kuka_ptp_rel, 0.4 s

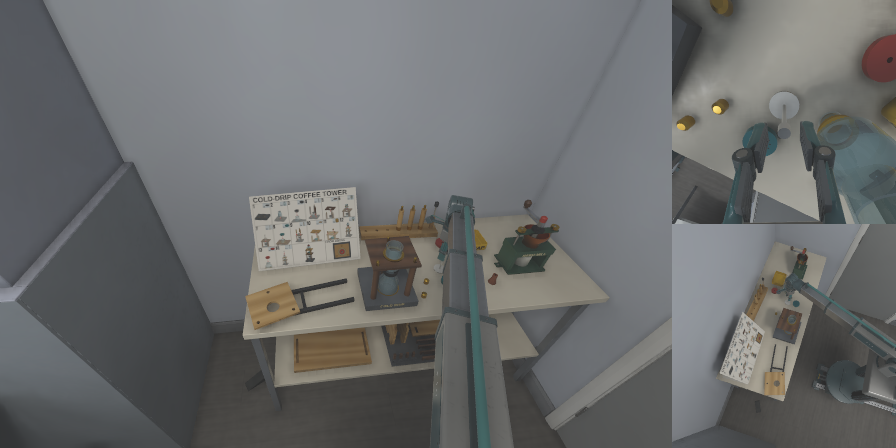R joints 25 84 188 191 0 -84 -65, 805 -351 90, 0 0 -100, 65 -76 0, 34. Torso joints 701. Camera 40 160 921, 76 -9 -64, -11 -99 0

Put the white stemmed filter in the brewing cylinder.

PTP_REL {A1 0.01, A2 -0.17, A3 0.2, A4 0.2, A5 0.00, A6 0.17, A7 -0.01}
GRIP(6.2)
